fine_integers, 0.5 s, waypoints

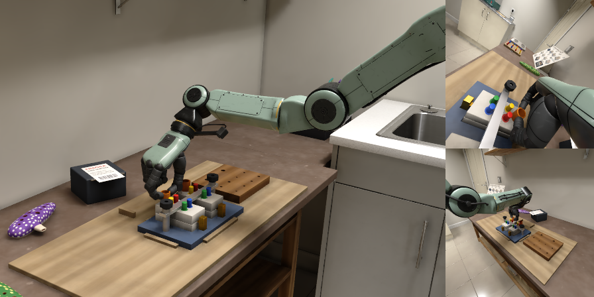R 616 391 880, -1 7 -100, -15 99 7, 8, tips 22 36 128, 24 73 131, 8 54 76, -13 52 67. Base. Camera -459 1140 1477, 71 -62 -33, -64 -76 5
61604,39141,87951,2354,-31249,-1138,779,2241,3641,12845,2394,7267,13062,842,5394,7600,-1337,5224,6689,0,0,0

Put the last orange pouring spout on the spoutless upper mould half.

61611,39154,87897,2352,-31251,-1138,1892,2255,2685,13012,2278,8232,13036,842,5344,7950,-1337,5124,6989,-3,0,-2
